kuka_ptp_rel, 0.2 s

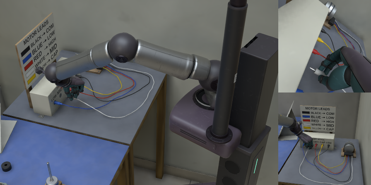R joints -43 67 -27 60 -12 66 113, 632 195 57, 3 1 -100, 22 -98 0, 6, tips 14 37 124, 23 58 126, 6 56 125, -10 42 56, -22 41 51. Torso joints 692. Base. Camera -471 1088 1157, 50 -61 -62, -78 -62 -1

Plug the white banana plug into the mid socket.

PTP_REL {A1 0.30, A2 0.57, A3 0.05, A4 -1.43, A5 -0.58, A6 -0.53, A7 -1.31}
GRIP(0.0)
